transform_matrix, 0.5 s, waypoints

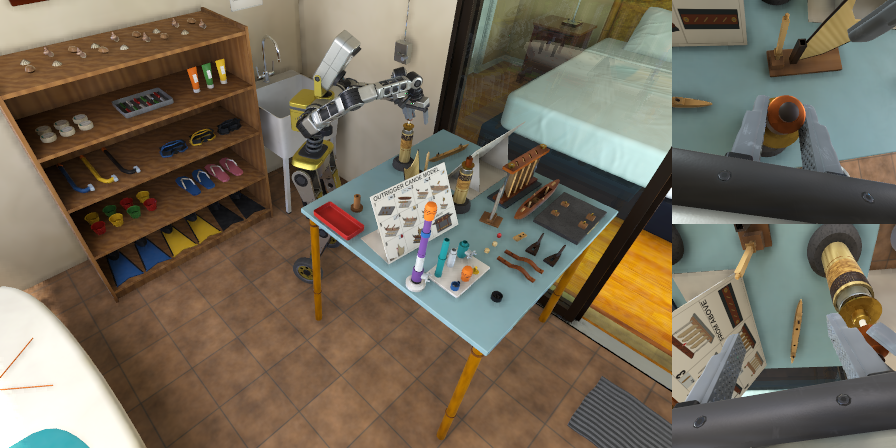R 525 -11 1245, 18 21 -96, -94 33 -10, 74. L 466 83 1203, 46 -44 -77, -69 -73 0, 28. Base. Camera 832 -1802 2211, -28 68 -68, 93 38 0
right matrix: -0.300 -0.937 0.177 0.525 -0.919 0.334 0.211 -0.011 -0.257 -0.099 -0.961 1.245; gripper: 0.074
left matrix: 0.563 -0.686 0.460 0.466 -0.529 -0.727 -0.436 0.083 0.634 0.002 -0.773 1.203; gripper: 0.028
base: 0.000 0.000 0.000

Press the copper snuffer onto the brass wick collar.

right matrix: -0.300 -0.937 0.177 0.525 -0.919 0.334 0.211 -0.011 -0.257 -0.099 -0.961 1.244
left matrix: 0.563 -0.687 0.460 0.465 -0.530 -0.727 -0.437 0.082 0.635 0.002 -0.773 1.170; gripper: 0.000
